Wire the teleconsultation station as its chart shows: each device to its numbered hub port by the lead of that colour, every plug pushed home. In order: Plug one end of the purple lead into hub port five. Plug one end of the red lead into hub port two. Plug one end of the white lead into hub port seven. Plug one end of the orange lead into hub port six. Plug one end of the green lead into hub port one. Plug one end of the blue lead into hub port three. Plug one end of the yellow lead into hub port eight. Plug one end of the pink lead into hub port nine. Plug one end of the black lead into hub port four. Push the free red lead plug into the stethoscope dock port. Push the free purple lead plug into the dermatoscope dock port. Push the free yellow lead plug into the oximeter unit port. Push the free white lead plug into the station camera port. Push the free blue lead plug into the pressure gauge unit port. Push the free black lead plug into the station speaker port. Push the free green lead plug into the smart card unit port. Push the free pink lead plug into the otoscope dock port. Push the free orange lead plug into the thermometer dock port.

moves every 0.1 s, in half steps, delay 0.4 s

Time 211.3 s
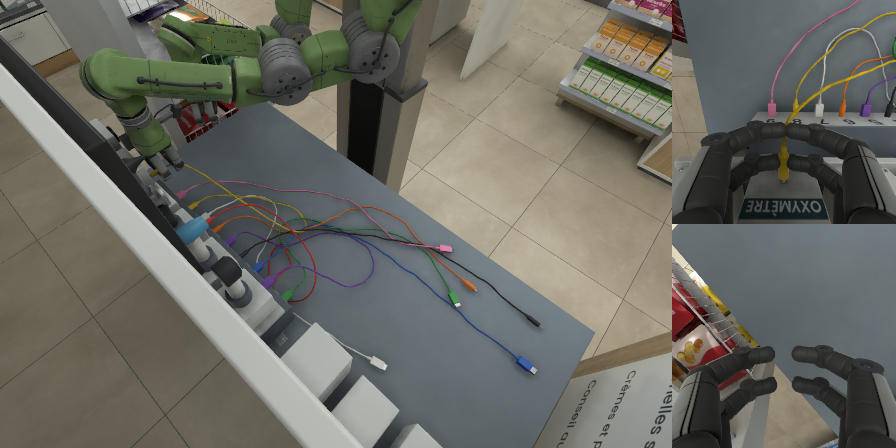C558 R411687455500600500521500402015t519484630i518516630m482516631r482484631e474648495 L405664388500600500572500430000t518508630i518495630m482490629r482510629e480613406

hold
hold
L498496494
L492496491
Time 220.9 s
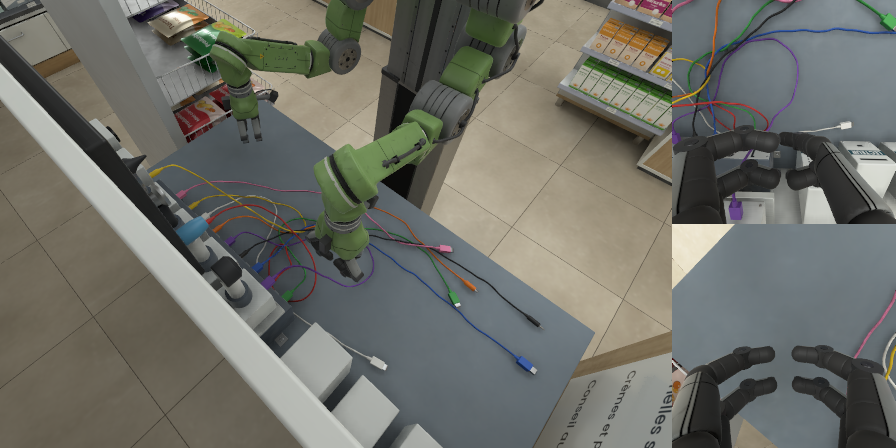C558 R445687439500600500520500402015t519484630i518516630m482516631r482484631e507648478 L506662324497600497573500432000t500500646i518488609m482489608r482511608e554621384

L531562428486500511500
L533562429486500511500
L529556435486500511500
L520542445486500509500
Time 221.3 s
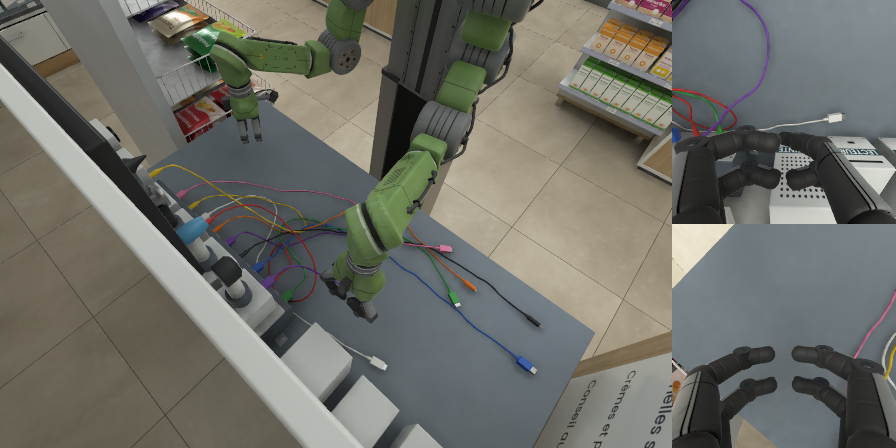C558 R445687439500600500520500402015t519484630i518516630m482516631r482484631e507648478 L512676309489599490573501432000t500500646i518489608m482489608r482511608e556629381

L511526463491498505500
L504512483
hold
hold
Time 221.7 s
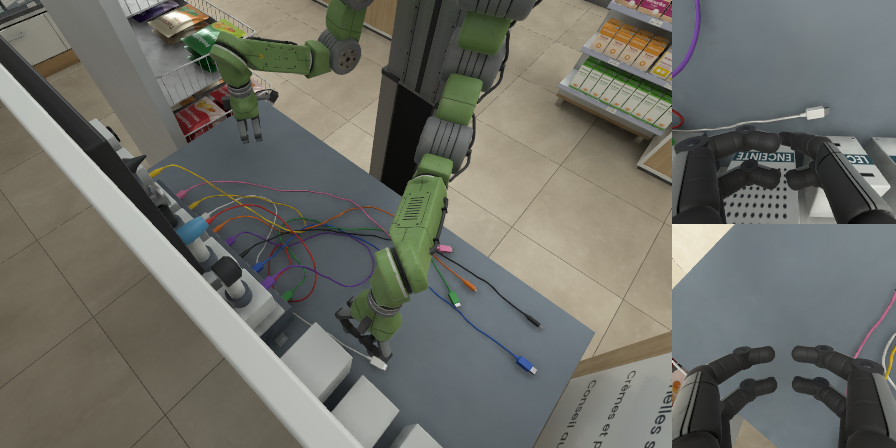C558 R445687439500600500520500402015t519484630i518516630m482516631r482484631e507648478 L519689293482597482573501431000t500500647i518489608m482489608r482511608e558633376

L500496503498500501500
hold
hold
L501500502
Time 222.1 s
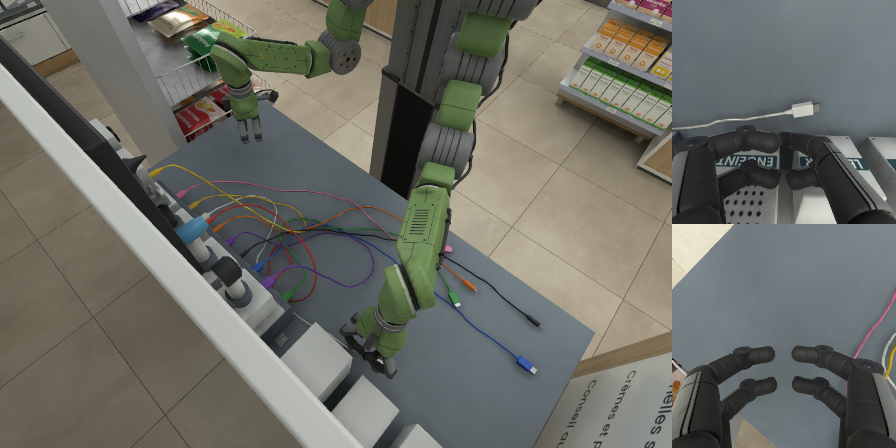C558 R445687439500600500520500402015t519484630i518516630m482516631r482484631e507648478 L520693288480596479573500432000t500500647i518489608m482489608r482511608e558634374

hold
L498506501
L492520496
L489532493
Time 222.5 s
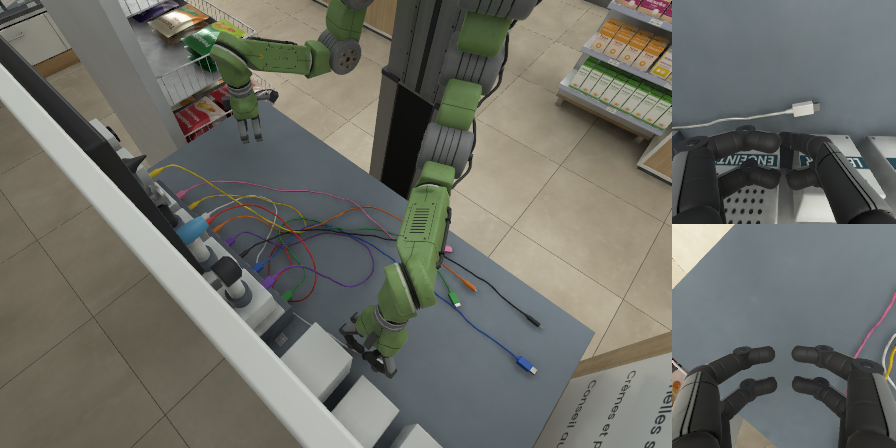C558 R445687439500600500520500402015t519484630i518516630m482516631r482484631e507648478 L520692288479595478573500432000t500500647i518489608m482489608r482511608e559634374

L493536495
L500532500
L503522503
L506510511
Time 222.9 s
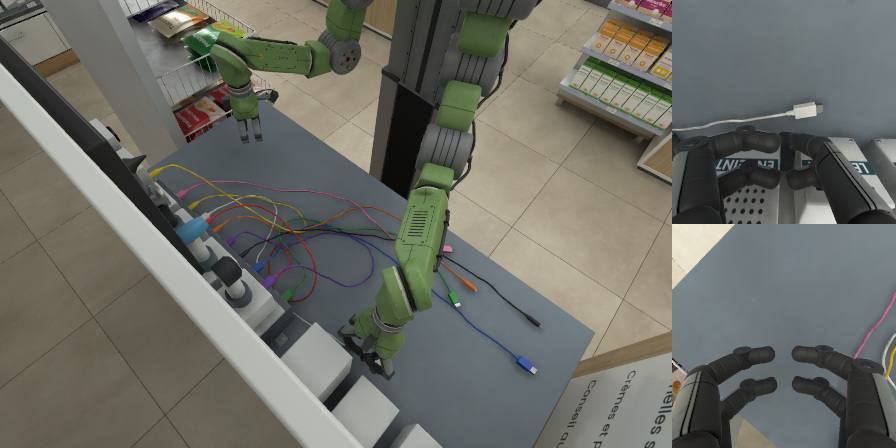C558 R445687439500600500520500402015t519484630i518516630m482516631r482484631e507648478 L518695287479595478573500432000t500500647i518489608m482489608r482511608e558635374

L514502527
L523502541
L525502547
L522496539
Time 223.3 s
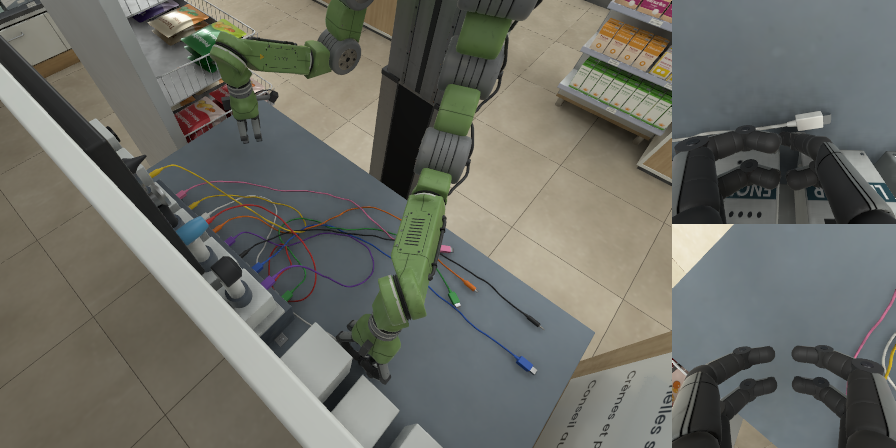C558 R445687439500600500520500402015t519484630i518516630m482516631r482484631e507648478 L518701287479595478573500432000t500500646i518489608m482489608r482511608e558636373

L513482523t501501501
L505466506
L500450500e499484498
L500452500e499484498
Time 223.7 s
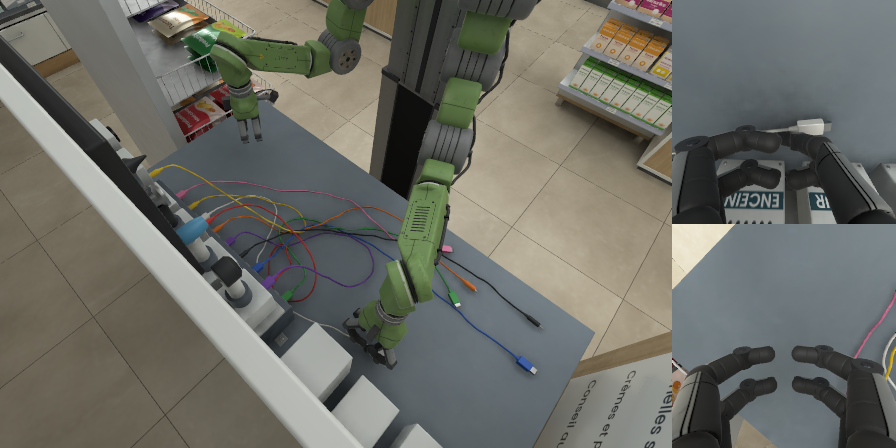C558 R445687439500600500520500402015t519484630i518516630m482516631r482484631e507648478 L522701295479595478573500432000t500500646i518489608m482489608r482511608e561638380

L501468502e499488498
hold
L501496502
hold
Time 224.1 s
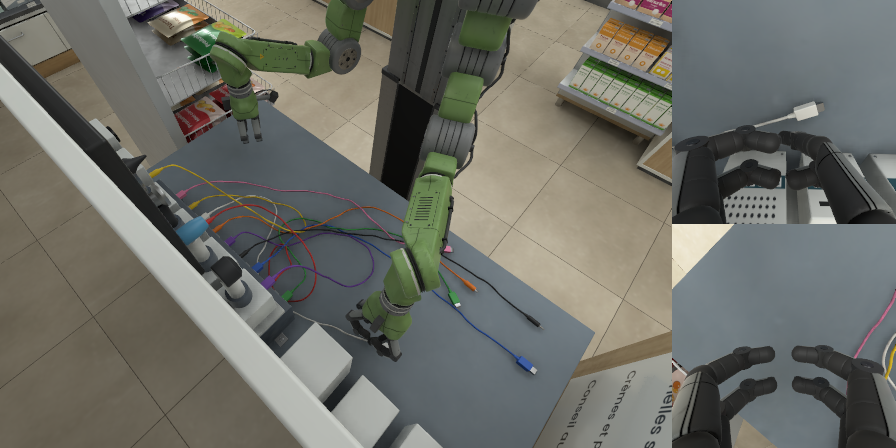C558 R445687439500600500520500402015t519484630i518516630m482516631r482484631e507648478 L523694296479595478573500432000t501500647i518489608m482489608r482511608e562637383

hold
hold
hold
hold
L501498504
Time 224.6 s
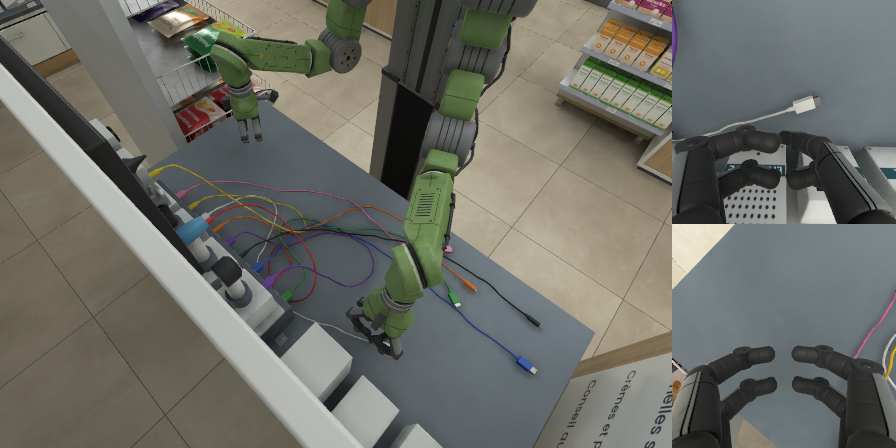C558 R445687439500600500520500402015t519484630i518516630m482516631r482484631e507647479 L523691296479595478573500432000t501500647i518489608m482489608r482511608e562635382

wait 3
L514486499503490497500
L530474496506478495500
L542474491508472494500
L551484489509468492500
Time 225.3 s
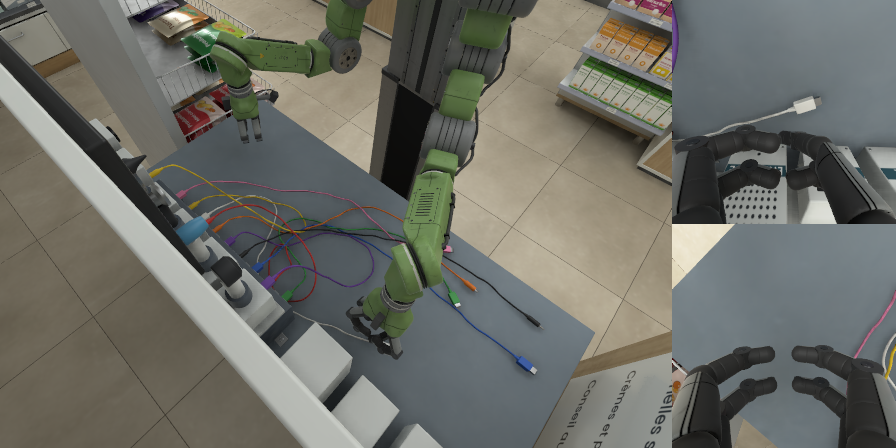C558 R445687439500600500520500402015t519484630i518516630m482516631r482484631e507647479 L523691296479595478573500432000t501500647i518489608m482489608r482511608e562635383

L557490484512466493500
L557492484512466493500
L557492484512466493500
L557492484513466494500
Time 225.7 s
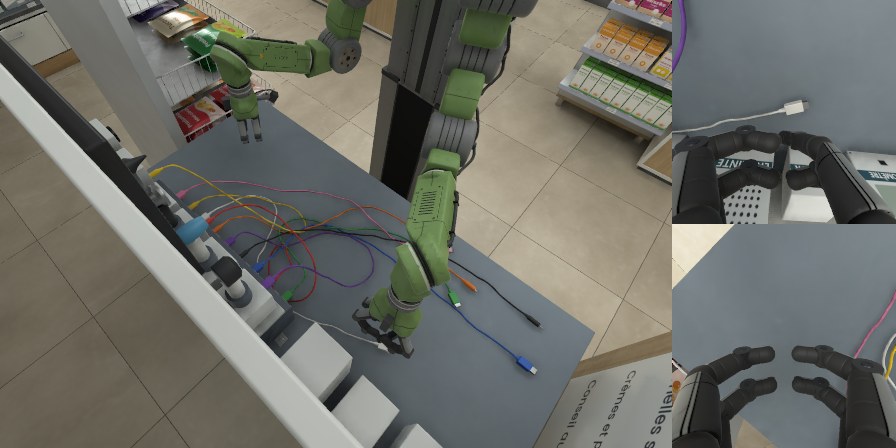C558 R445687439500600500520500402015t519484630i518516630m482516631r482484631e507647479 L529688295485597479581500442000t501500647i518489608m482489608r482511608e562634381

L557490484512468495500
L558490486512468495500
L558490486513466497500
L555488486513468497500
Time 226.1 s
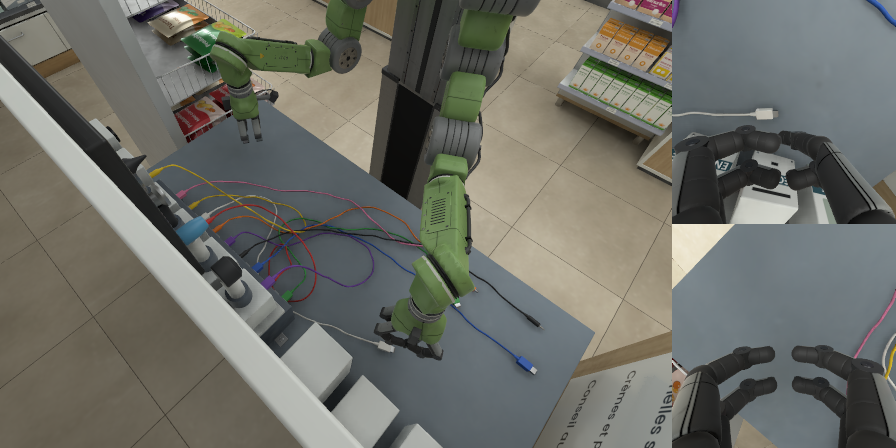C558 R445687439500600500520500402015t519484630i518516630m482516631r482484631e507647479 L541686292494599485593500464000t501500647i518489608m482489608r482511608e562632376

L547490488512474498500
L535490492507480499500
L520494496504488499500
hold
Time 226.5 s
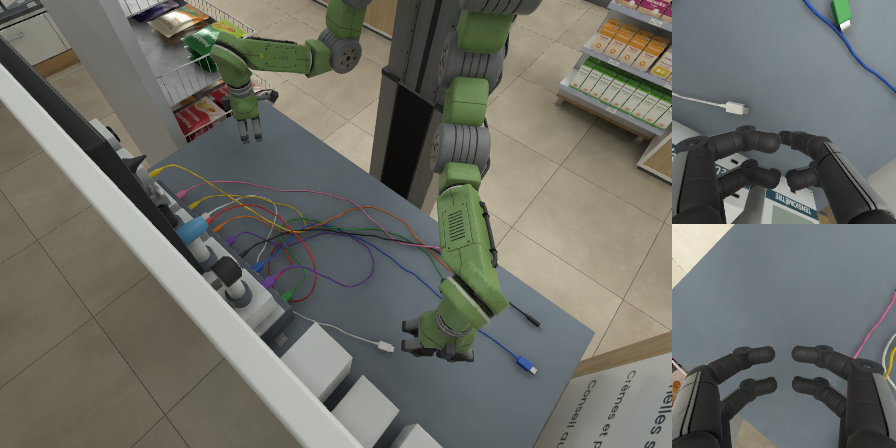C558 R445687439500600500520500402015t519484630i518516630m482516631r482484631e507647479 L553684289499600494599500487000t501500647i518489608m482489608r482511608e564629369

hold
hold
hold
hold
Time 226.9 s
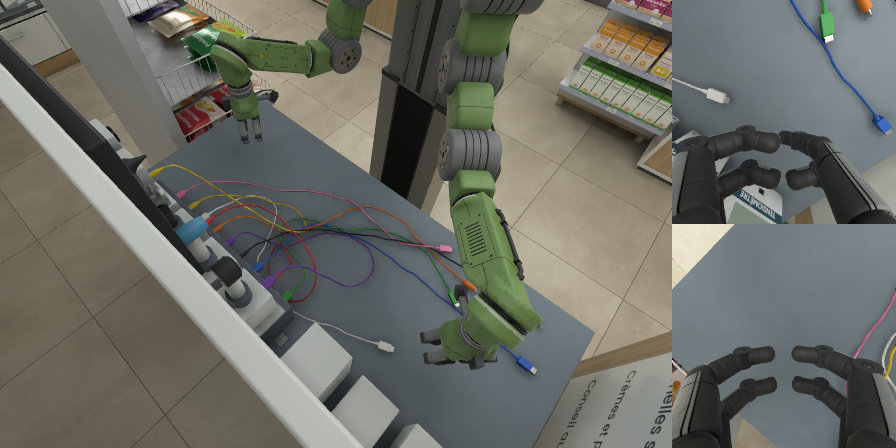C558 R445687439500600500520500402015t519484630i518516630m482516631r482484631e507647479 L561683287500600500600500503000t501500647i518489608m482489608r482511608e566626364

L501498502 B501497500
B505486500
B511471500
B516458500
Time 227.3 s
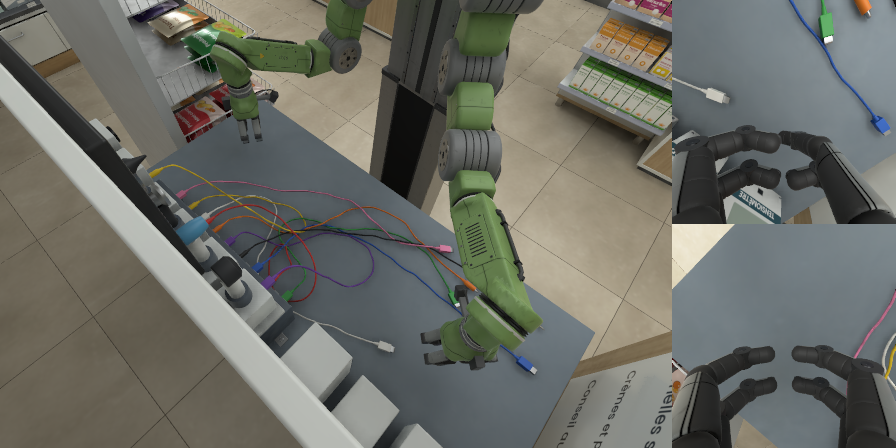C558 R445687439500600500520500402015t519484630i518516630m482516631r482484631e507647479 L561683287500600500600500503000t501500647i518489608m482489608r482511608e566626363

B519450500
B520446499
B519449499
B516458500
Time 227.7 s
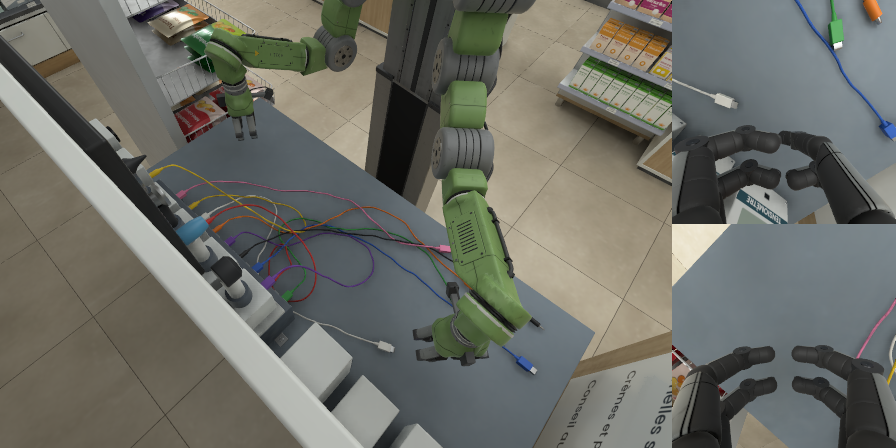C558 R439686442499600501520501402015t519484630i518516630m482516631r482484631e502647481 L555684290499600501600501503000t501500647i518489608m482489608r482511608e560626366

B511471500
B505486500
hold
hold
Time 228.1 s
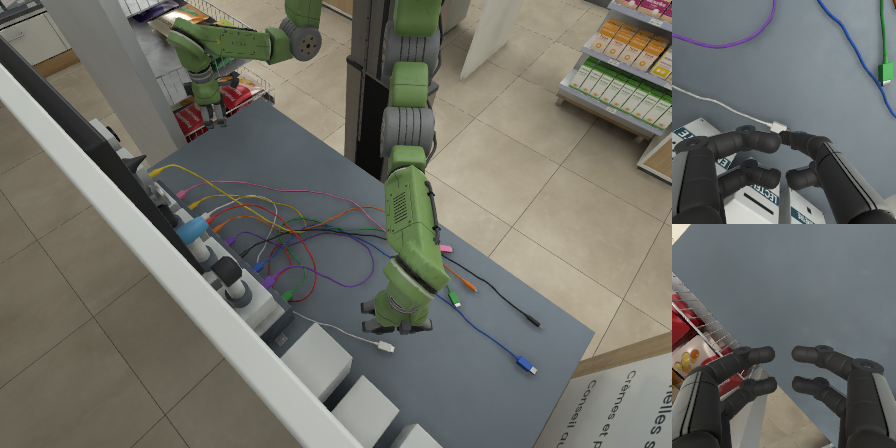C558 R415688455500600500520500402015t519484630i518516630m482516631r482484631e481647492 L531682302501600500600499503000t501500647i518489608m482489608r482511608e540626377

hold
hold
hold
hold
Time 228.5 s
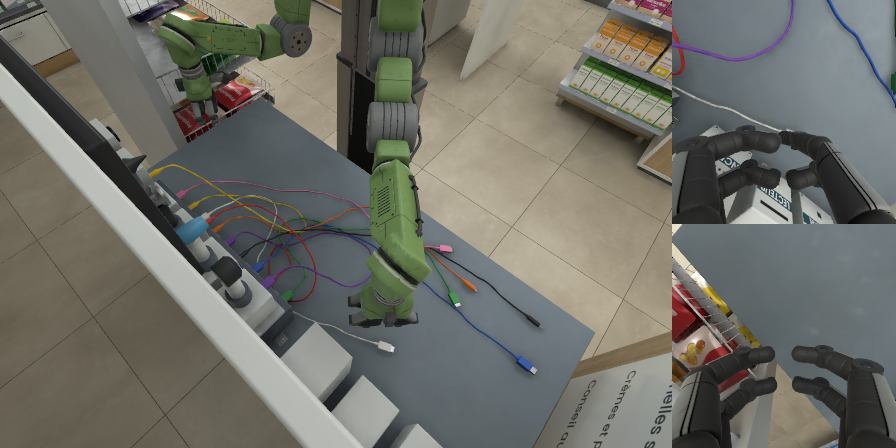C558 R412687457500600500520500402015t519484630i518516630m482516631r482484631e474647496 L527683304500600500600500503000t501500647i518489608m482489608r482511608e533626381

hold
hold
hold
hold
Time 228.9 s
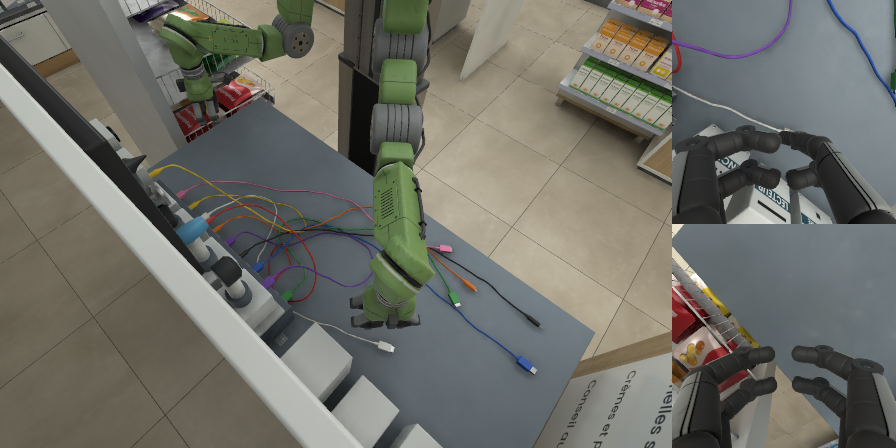C558 R412687456500600500520500402015t519484630i518516630m482516631r482484631e474647496 L527683304500600500600500503000t501500647i518489608m482489608r482511608e533626381

Lt500502501i500500503m500499502r500501503
Lt503517505i500494517m500493517r500507517
Lt508540507i500472535m500472535r500528535
Lt513557501i500448534m500448534r500552534
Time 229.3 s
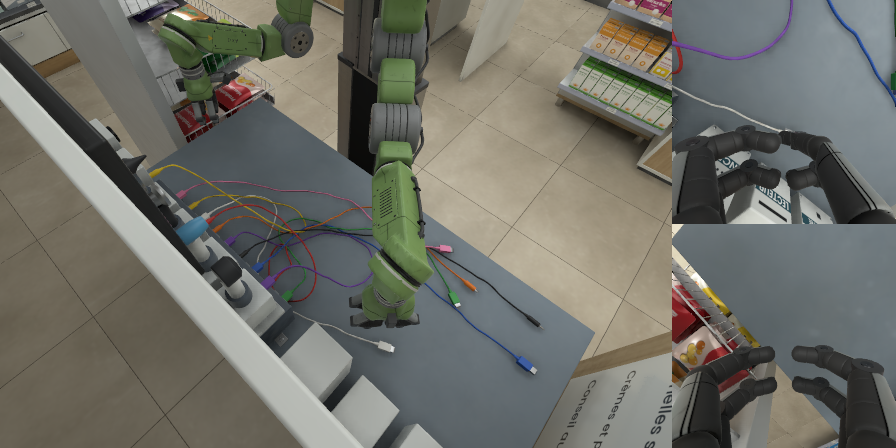C558 R412687456500600500520500402015t519484630i518516630m482516631r482484631e474647496 L528683304500600500600500503000t501500647i518489608m482489608r482511608e533626381

Lt514553495i500446519m500446519r500554519
hold
Lt505516495
Li500496499m500496499r500504499
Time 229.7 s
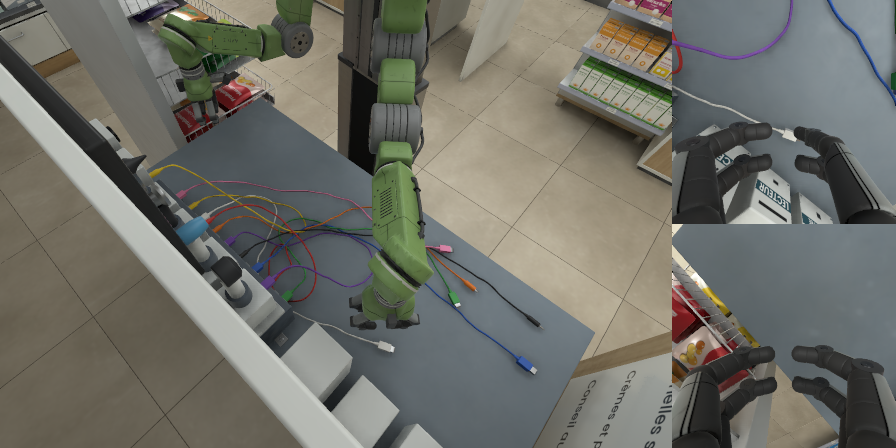C558 R412687456500600500520500402015t519484630i518516630m482516631r482484631e474647496 L527683304500600500600500503040t506529654i518473636m482472637r482527636e533626381

hold
L500500503500496500500t500496500i500504500m500504500r500496500
L500502500500488500500t500490500i500510500m500510500r500490500
L499504498500480500500t500488500i500511500m500511500r500488500
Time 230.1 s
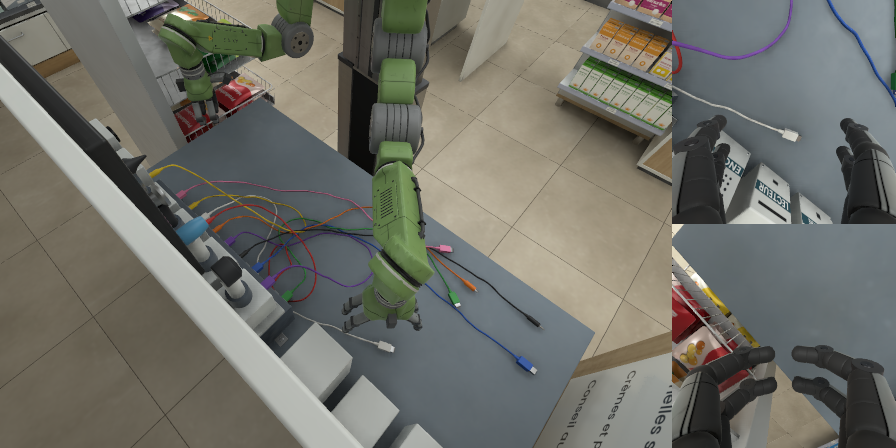C558 R412687456500600500520500402015t519484630i518516630m482516631r482484631e474647496 L528683304500600500600500503126t518573647i518427647m482427647r482573647e533626381

L497506497500476500500t500491499i500511499m500510499r500489499
L499508496500472500500t500493499i500511499m500510499r500489499
L499508496498472501500t500495500i500511500m500511500r500489500
L497508497498472501500t500495500i500512500m500512500r500487500
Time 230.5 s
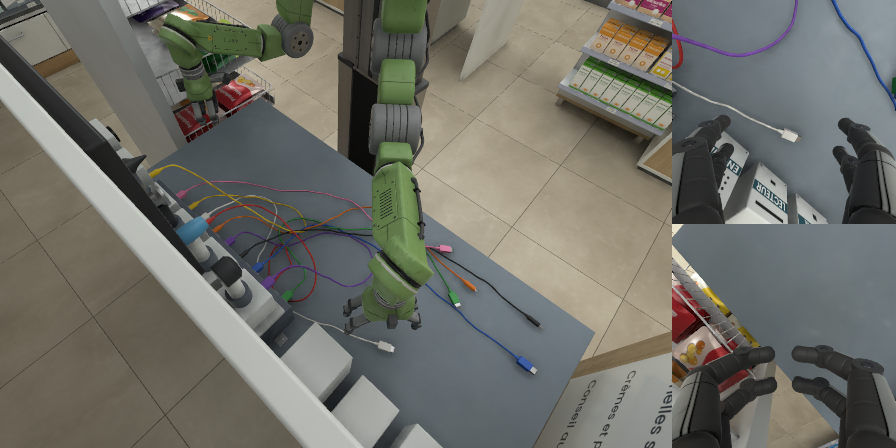C558 R412687456500600500520500402015t519484630i518516630m482516631r482484631e474647496 L527684304500600500600500509116t518566647i518434647m482434647r482566647e533626380

L497508497499470498500t500493500i500513496m500512498r500487495
L499506496499470498500t500492500i500512492m500512494r500488491
L499508498500472500500t500491500i500513486m500513488r500488485
L497508497500472500500t500491498i500512488m500512486r500488489
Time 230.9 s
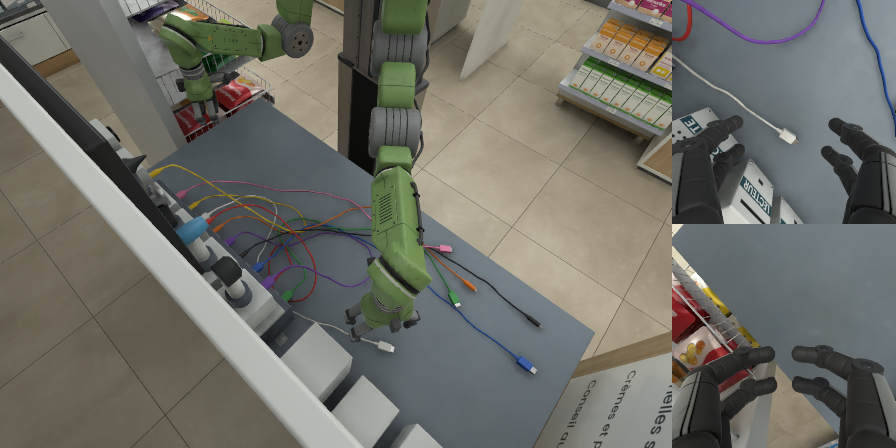C558 R412687456500600500520500402015t519484630i518516630m482516631r482484631e474647496 L527686303500600500596500528093t518557647i518448646m482447647r482552646e533627379

L497508497500472500500t500491493i500511492m500511490r500489493
L499508496498472501500t500491490i500510497m500510495r500490498
L499508496498472501500t500489487i500506500m500508499r500494500
L497508497500470500500t500489491i500504500r500496500
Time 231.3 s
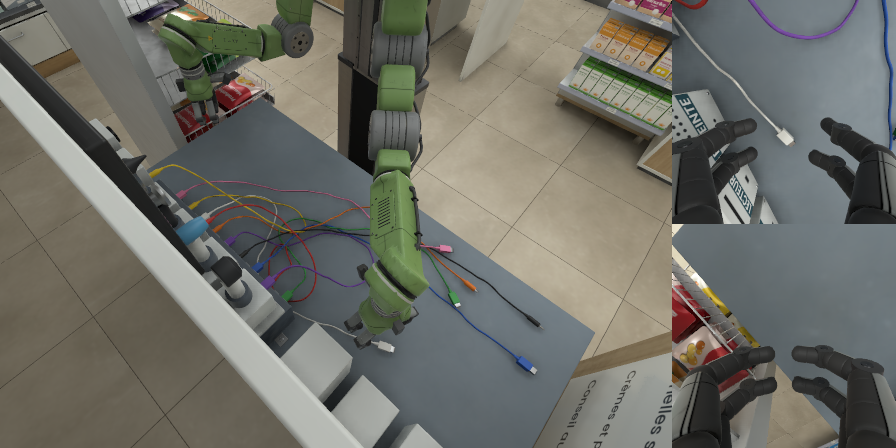C558 R412687456500600500520500402015t519484630i518516630m482516631r482484631e474647496 L526688301500600501588500548065t518547647i518466636m482464638r482534634e532628378

L497506497500470500500t500491495i500502500m500503500
L497508497499472498500t500493498
L499508496499472498500t500495499
L497508497500472500500t500496500
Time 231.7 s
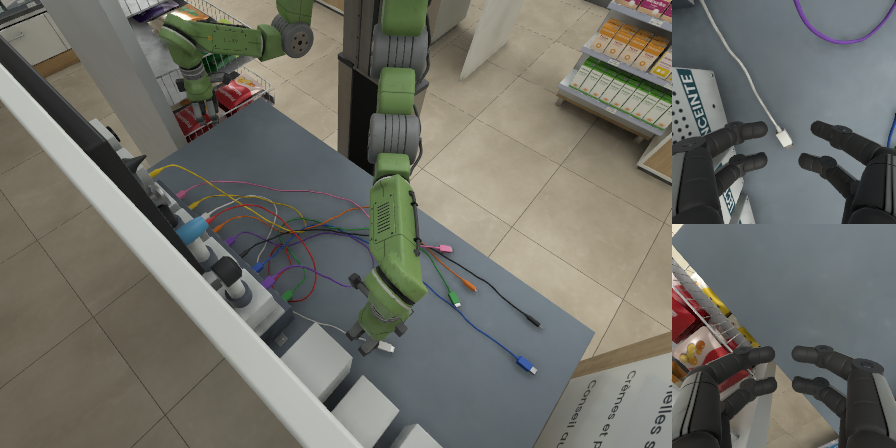C558 R412687456500600500520500402015t519484630i518516630m482516631r482484631e474647496 L526690300500600500576500566040t518533634i518476631m482476631r482523631e532629377

L499506496498472501500
L499508498498472501500
L499508498498472501500
L497506497500474500500
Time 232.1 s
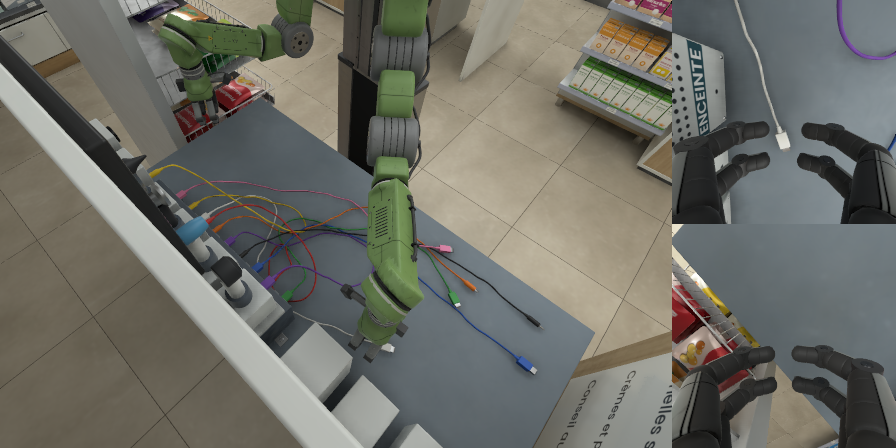C558 R412687456500600500520500402015t519484630i518516630m482516631r482484631e474647496 L525692299501600501560499580030t518524630i518478631m482478631r482522631e532630376

L497504497500480500500
L500502500500486500500
hold
L501498502
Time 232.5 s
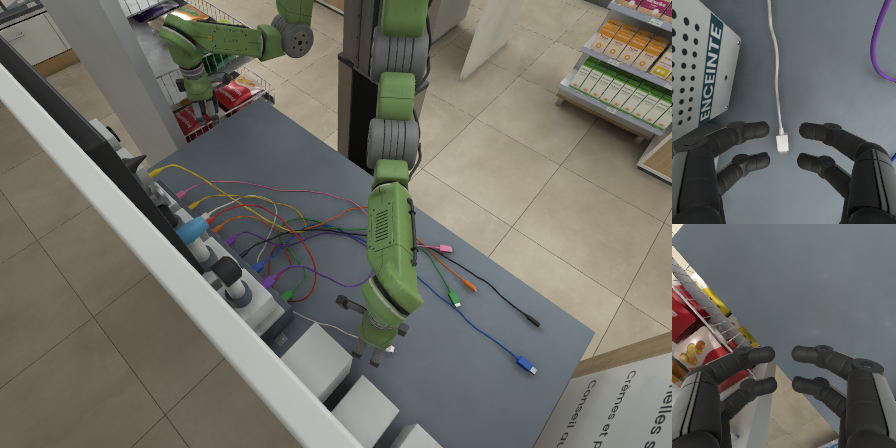C558 R412687456500600500520500402015t519484630i518516630m482516631r482484631e474647496 L525694298500600500542500591028t518522631i518478631m482478631r482522631e532630375

hold
hold
hold
hold
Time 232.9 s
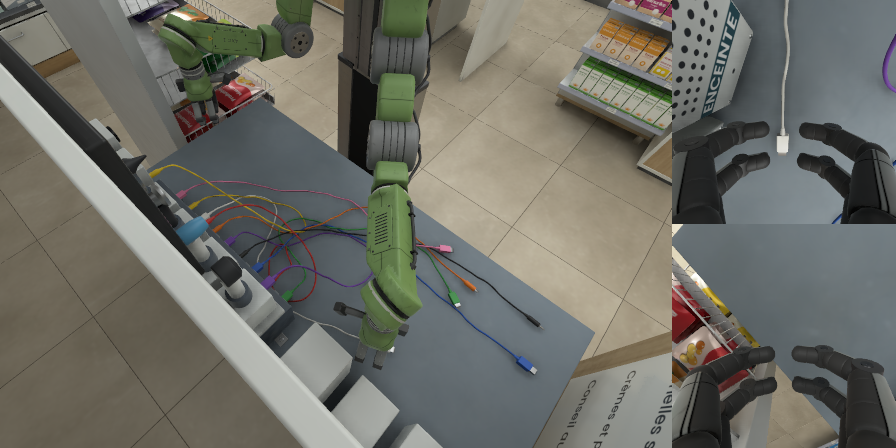C558 R412687456500600500520500402015t519484630i518516630m482516631r482484631e474647496 L525695297500600500534500594028t518522631i518478631m482478631r482522631e532630374

hold
L498498504
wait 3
L500512500
L500528500
L500538500499498498500
L501542502t500498500i500503500m500503500r500497500
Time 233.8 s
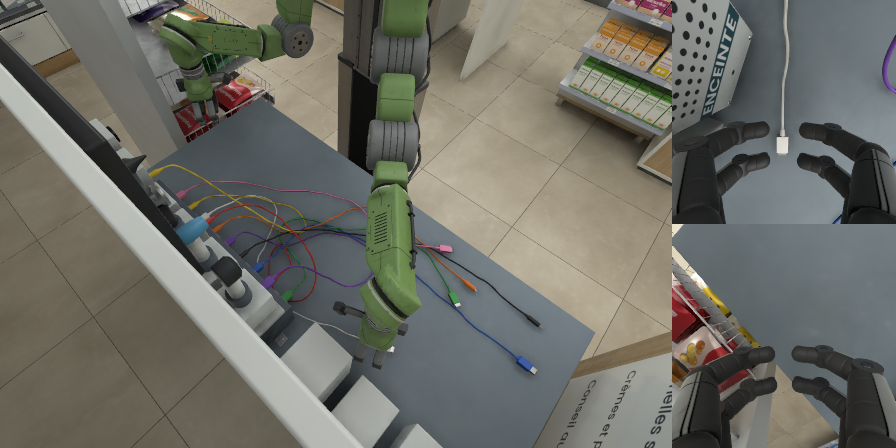C558 R412687456500600500520500402015t519484630i518516630m482516631r482484631e474647496 L525695297500600500534500594028t518522631i518478631m482478631r482522631e531630374

L501536502498500501500t500496500i500505500m500505500r500495500
L501526504t500496500i500505500m500505500r500495500
L500514503t500496500i500505500m500505500r500495500
L500504503i500505500m500505500r500495500
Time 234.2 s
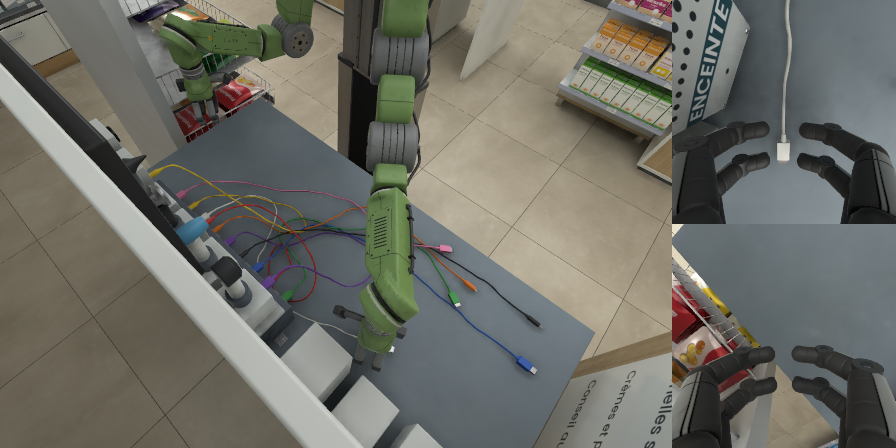C558 R412687456500600500520500402015t519484630i518516630m482516631r482484631e474647496 L525700297500600500534499594028t518522631i518478631m482478631r482522631e531631373

Lt500497500i500505500m500505500r500495500
Lt500497500i500505500m500501500r500499500
Lt500496500i500505500
Lt500496500i500505500m500499500
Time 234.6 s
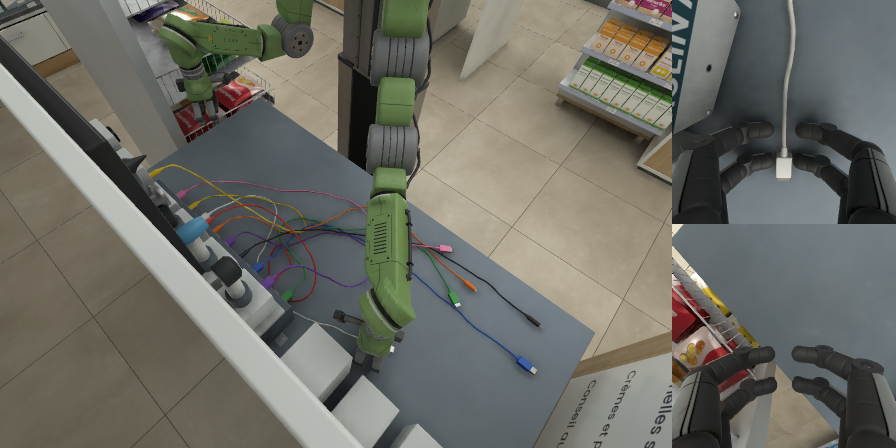C558 R412687456500600500520500402015t519484630i518516630m482516631r482484631e474647496 L525706297500600500534500594019t518518631i518483631m482483631r482517631e531632373

Lt500496500i500505500
Lt500496500i500505500
Lt500497500i500505500
Lt500496500i500505500
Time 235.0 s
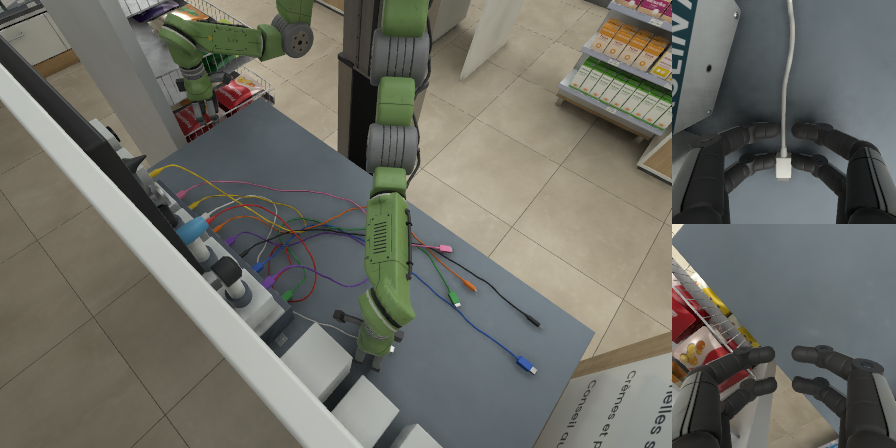C558 R412687456500600500520500402015t519484630i518516630m482516631r482484631e474647496 L525706297500600500534500594009t518514631i518489631m482485631r482515631e531632373

Li500505500
Lt500496500i500503500
Lt500493495i500512492m500512494r500488494
Lt500486489i500522483m500523486r500478486
